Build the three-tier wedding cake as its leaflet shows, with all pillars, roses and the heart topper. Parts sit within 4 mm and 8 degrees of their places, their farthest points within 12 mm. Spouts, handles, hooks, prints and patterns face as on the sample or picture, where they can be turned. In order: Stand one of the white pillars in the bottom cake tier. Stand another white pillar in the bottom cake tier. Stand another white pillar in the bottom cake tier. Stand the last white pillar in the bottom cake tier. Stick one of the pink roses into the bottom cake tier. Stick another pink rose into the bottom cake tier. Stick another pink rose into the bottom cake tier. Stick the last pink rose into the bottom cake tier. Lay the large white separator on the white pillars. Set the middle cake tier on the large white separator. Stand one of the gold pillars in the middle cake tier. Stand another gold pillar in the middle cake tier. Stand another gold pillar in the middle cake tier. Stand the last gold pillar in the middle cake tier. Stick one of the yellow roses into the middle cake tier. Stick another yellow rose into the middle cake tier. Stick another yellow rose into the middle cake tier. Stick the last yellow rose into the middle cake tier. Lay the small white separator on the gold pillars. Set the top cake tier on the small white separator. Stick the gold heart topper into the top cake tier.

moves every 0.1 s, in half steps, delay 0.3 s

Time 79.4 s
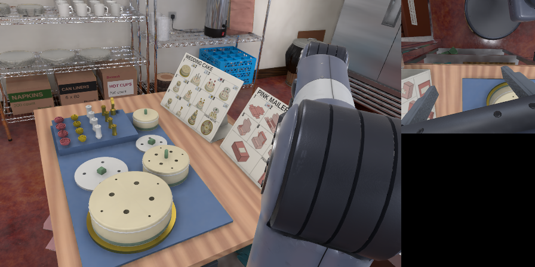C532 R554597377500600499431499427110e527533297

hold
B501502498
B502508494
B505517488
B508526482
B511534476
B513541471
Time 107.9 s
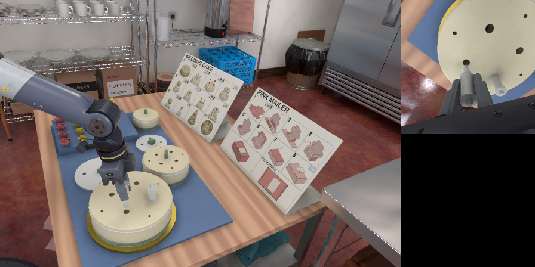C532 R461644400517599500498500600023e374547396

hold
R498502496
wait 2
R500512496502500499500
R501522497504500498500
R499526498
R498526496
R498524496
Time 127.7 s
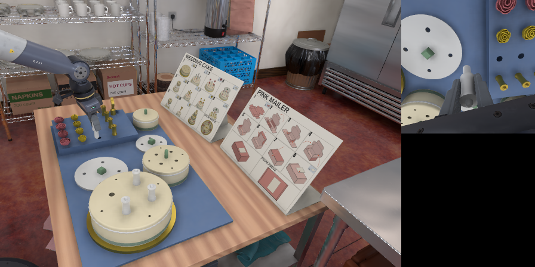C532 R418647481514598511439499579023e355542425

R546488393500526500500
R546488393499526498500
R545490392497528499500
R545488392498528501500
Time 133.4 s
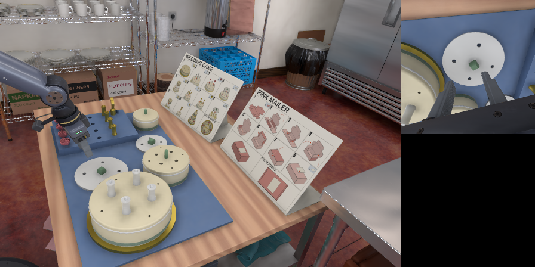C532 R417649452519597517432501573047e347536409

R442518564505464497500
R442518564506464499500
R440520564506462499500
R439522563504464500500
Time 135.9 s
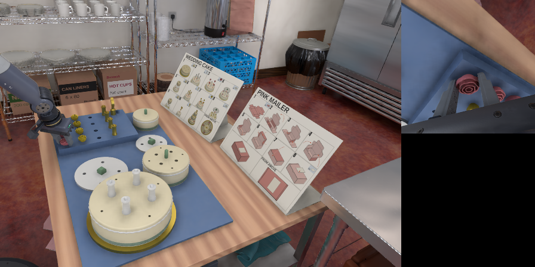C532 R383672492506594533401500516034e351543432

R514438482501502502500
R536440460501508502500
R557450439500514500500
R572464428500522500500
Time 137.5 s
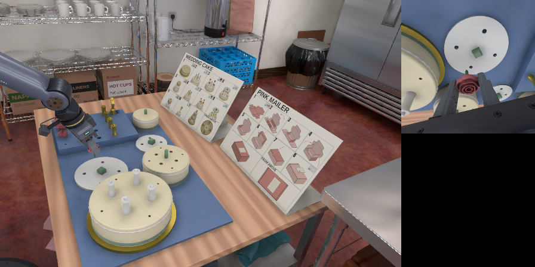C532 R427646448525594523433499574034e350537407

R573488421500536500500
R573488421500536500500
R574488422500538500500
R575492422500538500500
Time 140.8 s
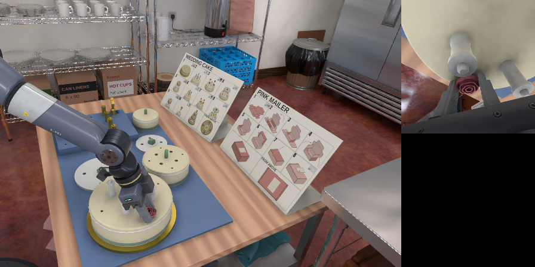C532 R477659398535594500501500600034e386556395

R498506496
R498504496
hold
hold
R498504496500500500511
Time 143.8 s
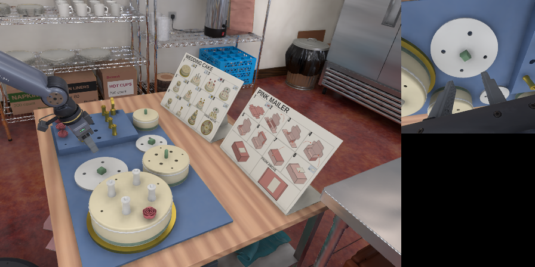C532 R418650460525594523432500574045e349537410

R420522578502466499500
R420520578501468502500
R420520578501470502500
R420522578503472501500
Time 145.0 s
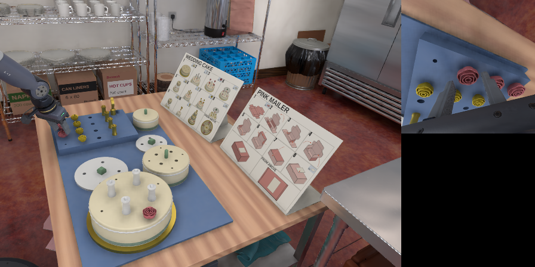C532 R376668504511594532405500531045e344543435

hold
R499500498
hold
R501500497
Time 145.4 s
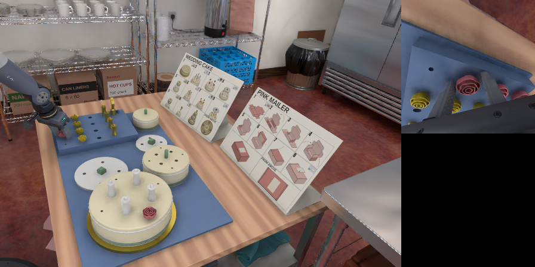C532 R376672504511594532405500531045e346545439

R501498497
R502496499500498500460
R501498497500498500460
R500500496500500500460
R498500496500500500464
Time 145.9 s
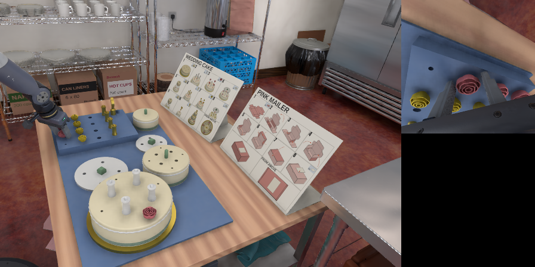C532 R376672505511594532405500531045e346545439

hold
hold
R500492496
R500474496
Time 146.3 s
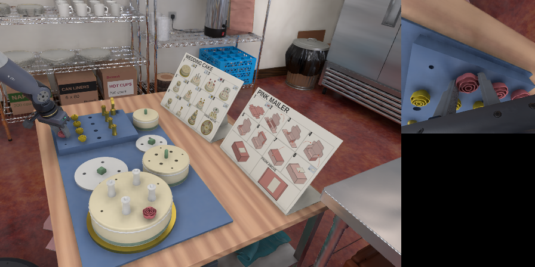C532 R376671505511594532405500531035e346545439

R504454494
R513440489
R532440474500504500500
R557448457500512500500
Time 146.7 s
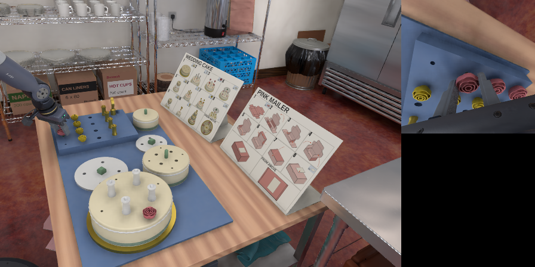C532 R376668505511594532405500531035e345544437

R577462443500520500500
R587472436500526500500
R590482432500532500500
R591486432500534500500
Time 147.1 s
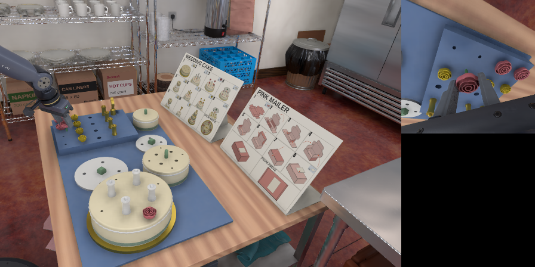C532 R385655498512594531407500536034e343539427

R591488432500534500500
R591488432499534498500
R591490432499536498500
R591488432499536498500
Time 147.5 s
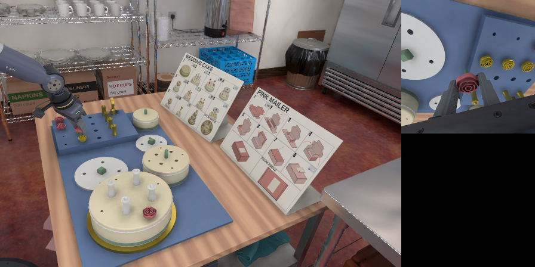C532 R404651485519594528418499557034e346538420

R591490432500534500500
R591488432500534500500
R589488431500534500500
R589488431499534498500
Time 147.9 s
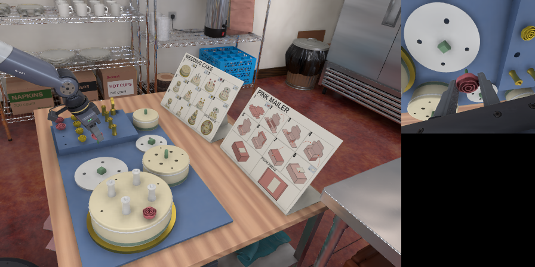C532 R424648471526594522436500577034e352539416

R588488433499534498500
R589490431500534500500
R587490432500534500500
R587490432499534498500
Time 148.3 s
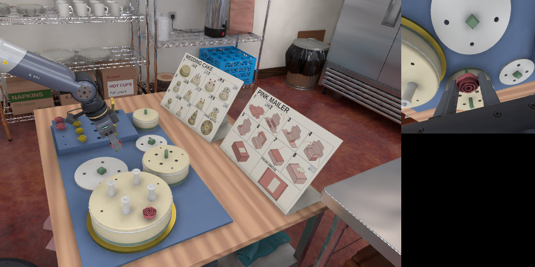C532 R444646456531594514457500590034e360541414

R587494432499532498500
R582502436502524499500
R571512444502516499500
R554522456499508498500
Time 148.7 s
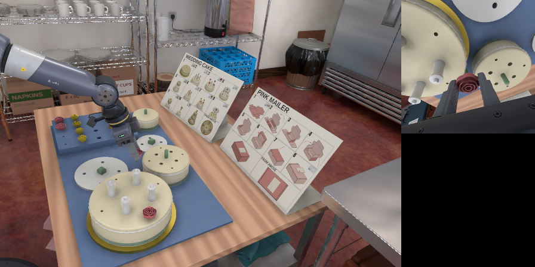C532 R463643442533594506482500598034e370546412

R535526472499504498500
R517526485
R504518494
R498510496
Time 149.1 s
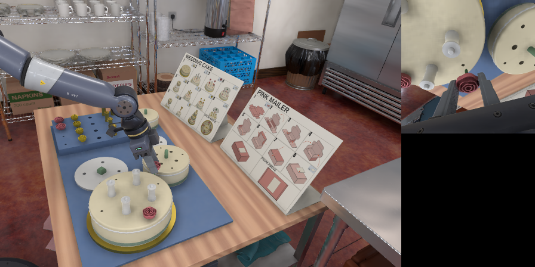C532 R477646431534594502493500600034e380553409

hold
hold
hold
R500510496
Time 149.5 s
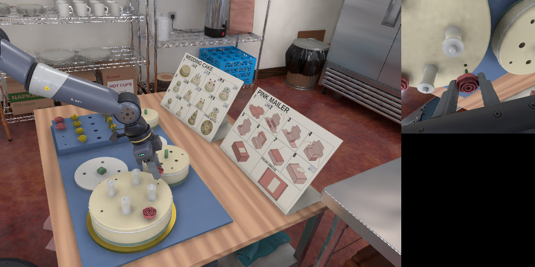C532 R479649430534594502493500600034e383555409

R503520496
R503526496
R500524496
R498524496
R498524496
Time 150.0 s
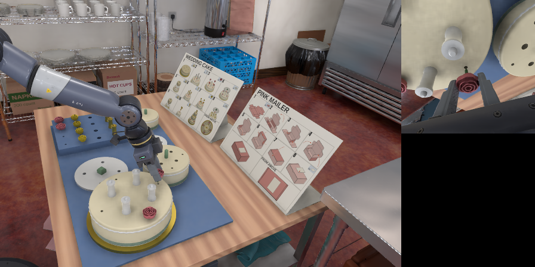C532 R479652430534594502493500600034e384556409

R498530496
R498530496
R498522496
R498516496
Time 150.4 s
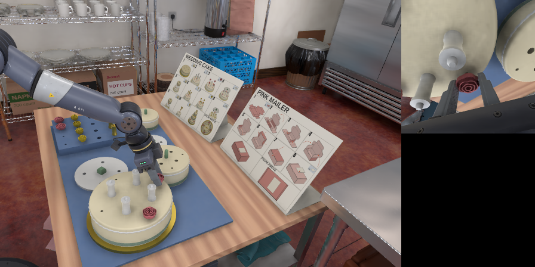C532 R479657430535594502493500600034e386558410

R498510496
R498504496
hold
R498502496
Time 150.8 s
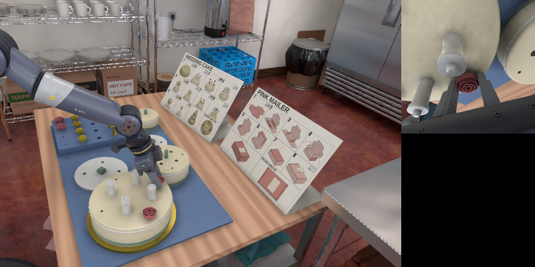C532 R480658430535594502493500600034e387559410

hold
hold
R498502496501500502511
hold
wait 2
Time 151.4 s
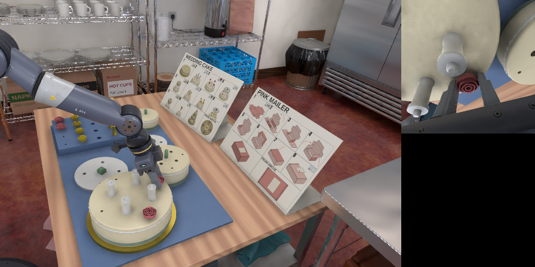C532 R480658430535594502493500600034e387559410

R498492496
R498474496
R496454500
R487440506
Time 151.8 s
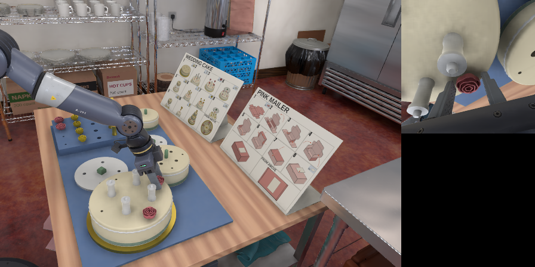C532 R479659430534594502493500600045e387559410

R469442519500496500500
R445458538500492500500
R426476553500486500500
R419492561500480500500
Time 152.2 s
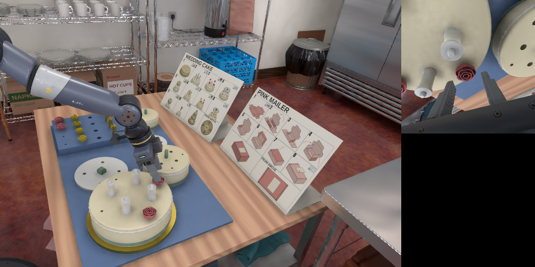C532 R478649431534594502493500600045e383555409

R415504563500474500500
R413512564501472502500
R411514565501470502500
R413516564500470500500
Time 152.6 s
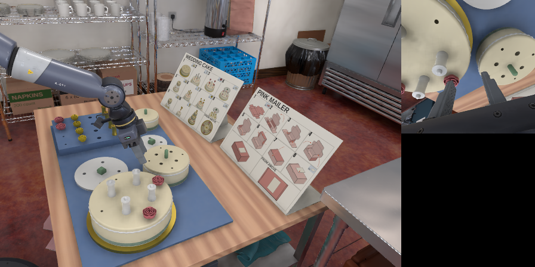C532 R464643443534594505483500599045e371547412

R413518564500470500500
R415518563503470501500
R415518563503470501500
R413516564501470502500
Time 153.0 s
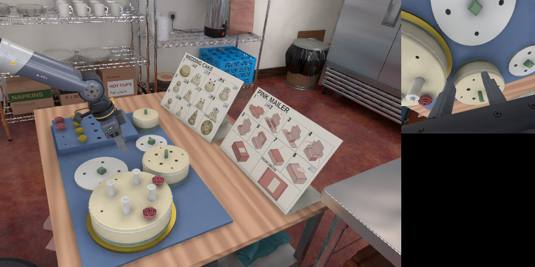C532 R445646458532594512462501592045e362542415

R413516564501470502500
R413518564501470502500
R414518561500470500500
R412516562500470500500
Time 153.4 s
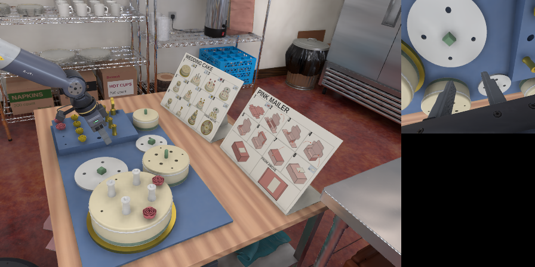C532 R427649472528594519442501582045e354540418

R413516564501470502500
R413518564501470502500
R410518563503470501500
R412516562503470501500
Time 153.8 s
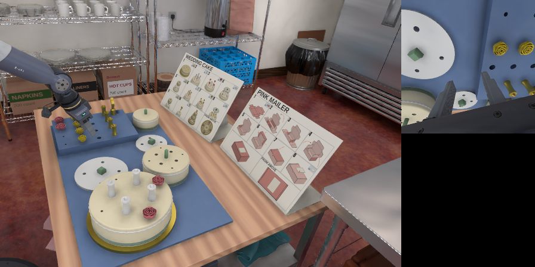C532 R408653487523594525425501566045e349540423

R413516564501472502500
R415518563500476500500
R420522556500482500500
R432528548501488502500
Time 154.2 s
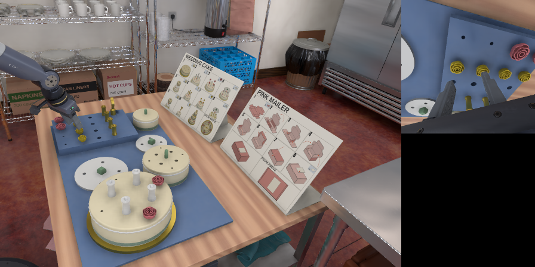C532 R389657502517594530412500548045e345541429

R453538531
R476548514
R493544503
R497534499
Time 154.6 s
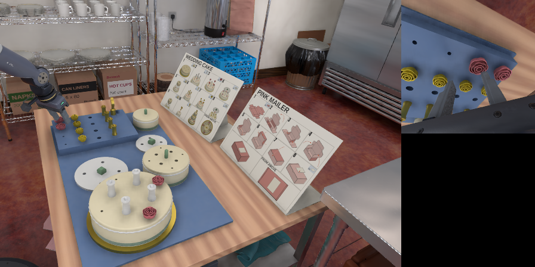C532 R372662515512594531406501535045e341544438

R498520496
hold
R500502496
hold
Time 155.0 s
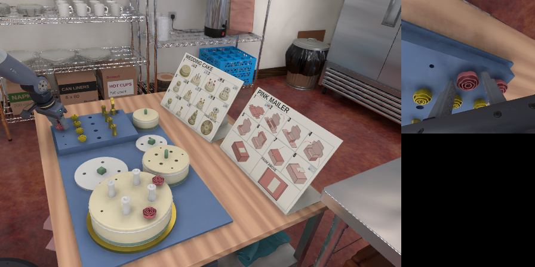C532 R369671517512594532406500535045e342548445

hold
R499500498502500499460
R499500498502500499460
R498500496500500500460
hold
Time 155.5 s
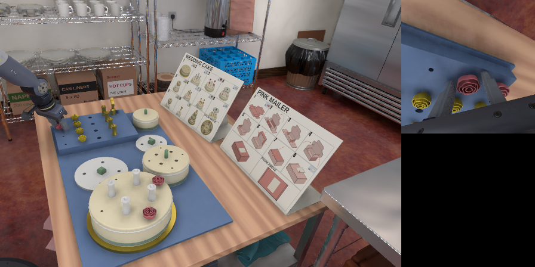C532 R369672517512594532406500535045e342548445

R498490496
R501472497
R503456492
R507448483
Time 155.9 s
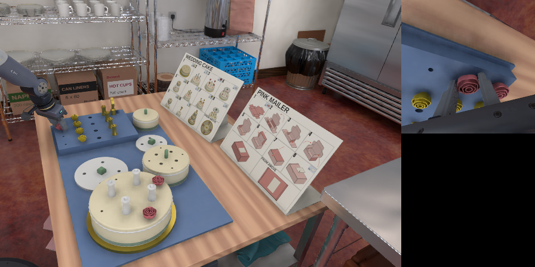C532 R369672517512594532406500535035e342548445

R520452464500502500500
R539462437500508500500
R553472417500516500500
R560480407500524500500
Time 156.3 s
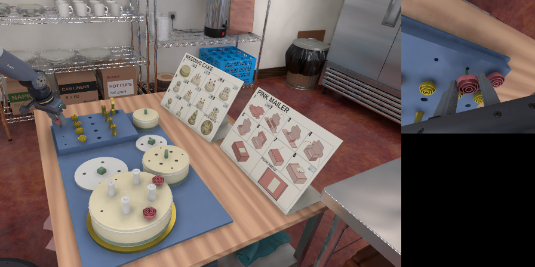C532 R370663516512594532406500535035e341544439

R561484406500528500500
R563486405500532500500
R562486403499532498500
R561486402499532498500
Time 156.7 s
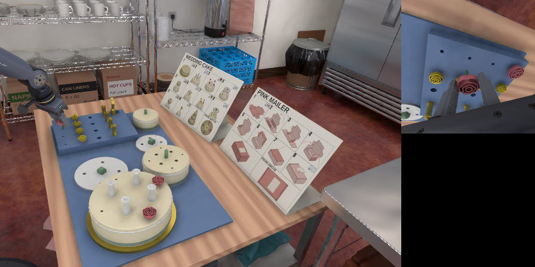C532 R380657500515594531411500545035e341539427

R562486403500532500500
R562488403498532501500
R563488401497532499500
R563488401499532498500
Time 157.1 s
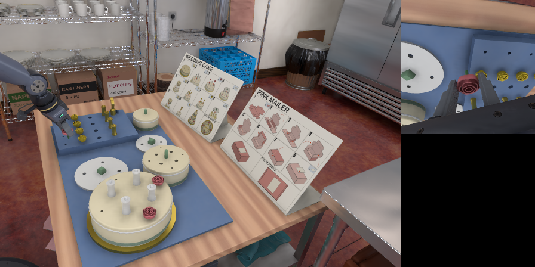C532 R393653480522594527424500564035e340536416

R563486401500532500500
R563486401500534500500
R563486401500534500500
R563486401498532501500
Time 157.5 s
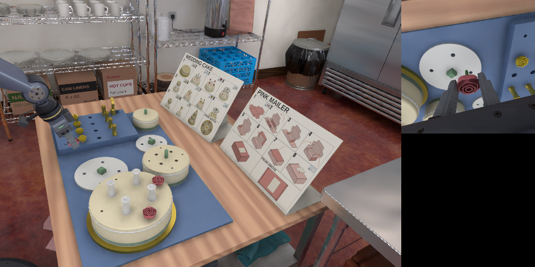C532 R406650460528594520441500581035e340534408

R562486399497532499500
R562488399499532498500
R562488399500532500500
R562490399500532500500
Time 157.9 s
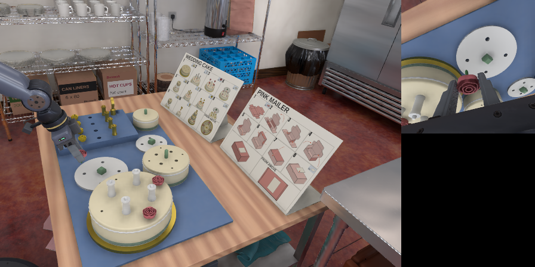C532 R419647439531594513462499593035e341534404

R560494403498528501500
R559500405498522501500
R550512418500516500500
R539524434499508498500
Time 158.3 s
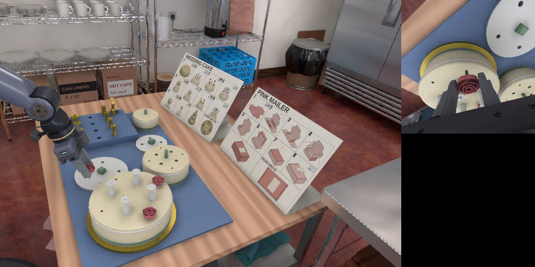C532 R432644419534594506485499599035e346535400

R526528457
R513528476
R504520489500502500500
hold
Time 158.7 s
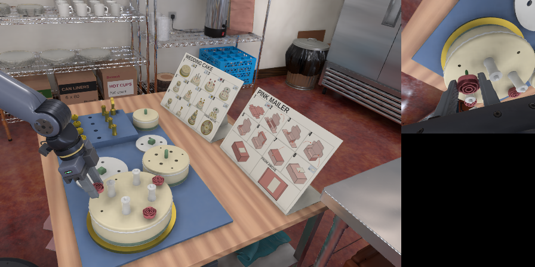C532 R442646402534594501497500600035e355538397

hold
hold
R500512496
R502520495
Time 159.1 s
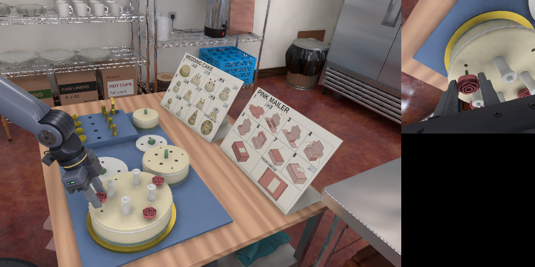C532 R444650399534594500498500600035e359539396

R500524496
R498526496
R498526496
R500526496
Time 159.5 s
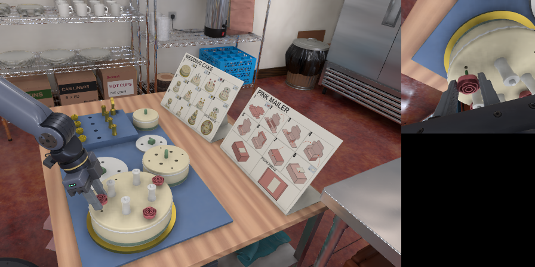C532 R445652399534594500498500600035e360540396

R499530494
R499534494
R500524496
hold
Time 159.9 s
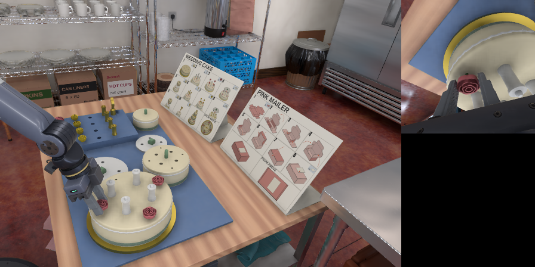C532 R444657399534594500498500600035e363541396

R498512496
R498506496
hold
hold
R497506495501498502511
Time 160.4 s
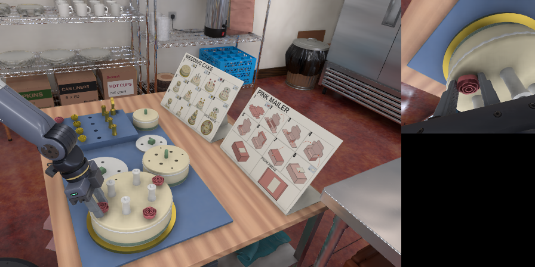C532 R445659399535594500498500600035e365542396

hold
R500504496
hold
R499500498
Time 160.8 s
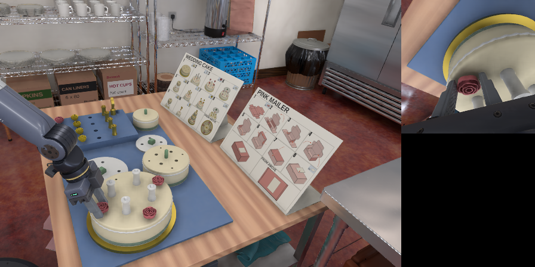C532 R444659399534594501497500600042e365542396

R499484498
R498464496
R495446503
R485440516
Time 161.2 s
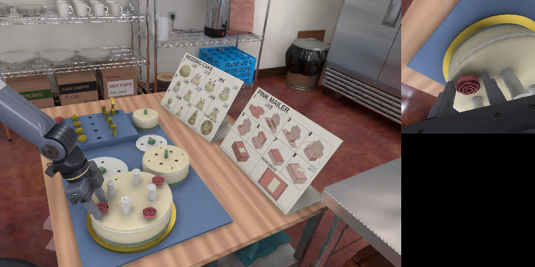C532 R444659400534594501497500600046e365542396

R469450542500496500500
R454466566500490500500
R444484582500482500500
R442498588501476502500
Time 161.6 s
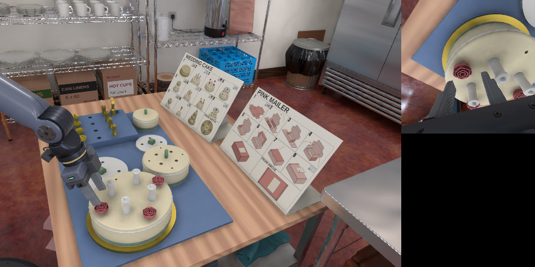C532 R442647403534594501497500600046e357538397

R441506590503472501500
R440512589503470501500
R441516590503470501500
R440516591501470502500
